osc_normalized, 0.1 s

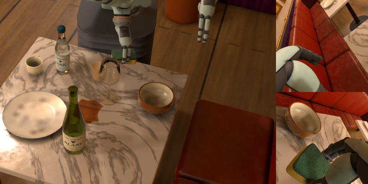R 350 54 787, -3 -6 -100, 97 24 -4, 40, tips 12 14 105, 18 65 106, 4 66 105. L 483 286 1037, 0 0 -100, -100 0 0, 81, tips 13 10 103, 18 -89 104, 3 -90 105. Camera 1613 111 1869, -71 0 -71, -7 99 8

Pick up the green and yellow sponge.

[0.031, -0.047, 0.129, -0.007, -0.002, 0.036, 0.38, 0.000, 0.000, 0.000, 0.000, 0.000, 0.000, 0.000, 0.000, 0.000, 0.000, 0.000, 0.000, 0.000, 0.000, 0.000, -1.00, 0.000, 0.000, 0.000, 0.000, 0.000, 0.000, 0.000, 0.000, 0.000]
